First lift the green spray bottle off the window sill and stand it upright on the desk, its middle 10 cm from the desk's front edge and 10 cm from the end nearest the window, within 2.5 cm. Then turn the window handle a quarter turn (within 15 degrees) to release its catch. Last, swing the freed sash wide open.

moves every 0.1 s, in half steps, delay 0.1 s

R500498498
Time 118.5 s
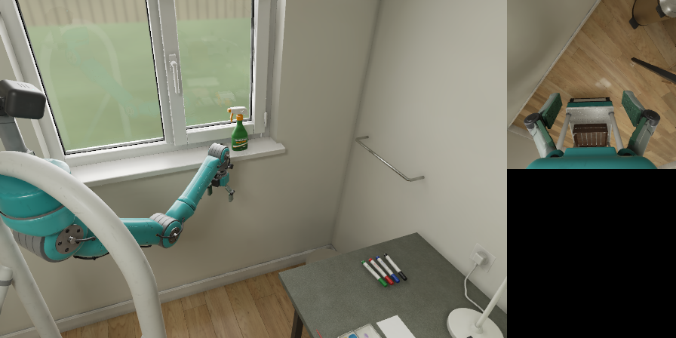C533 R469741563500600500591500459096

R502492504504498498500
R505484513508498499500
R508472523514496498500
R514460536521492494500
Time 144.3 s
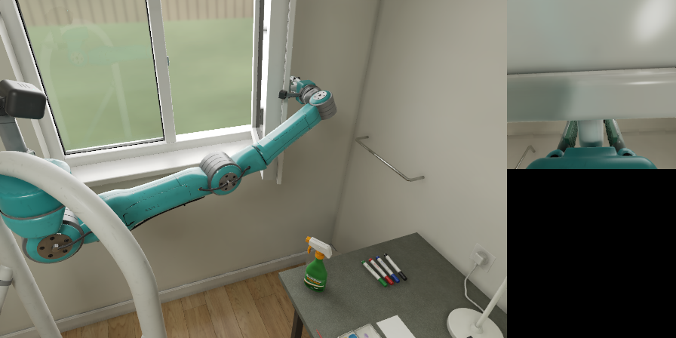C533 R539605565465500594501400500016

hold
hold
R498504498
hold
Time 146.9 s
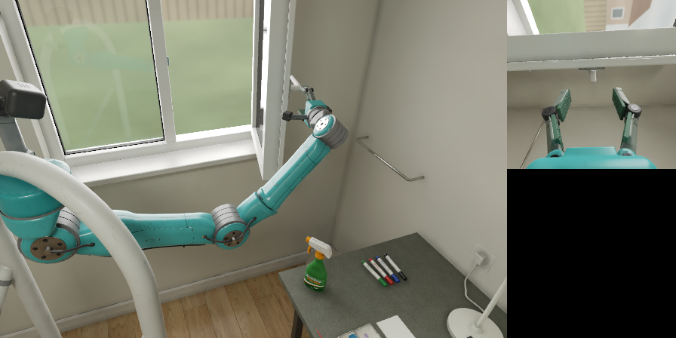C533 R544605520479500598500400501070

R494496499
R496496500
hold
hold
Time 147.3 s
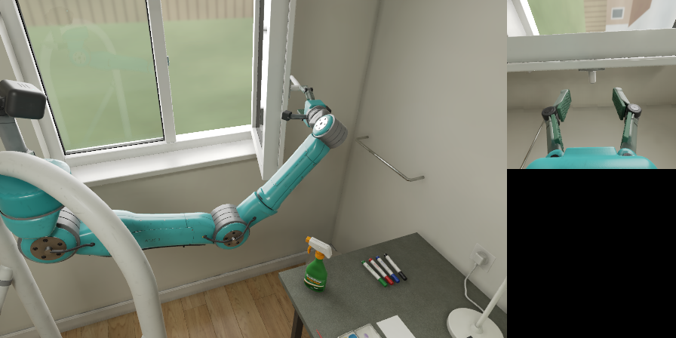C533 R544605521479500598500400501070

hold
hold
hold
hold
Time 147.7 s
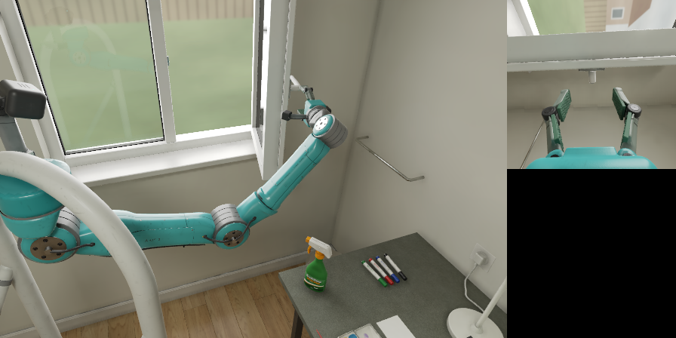C533 R544605521479500598500400501070

done
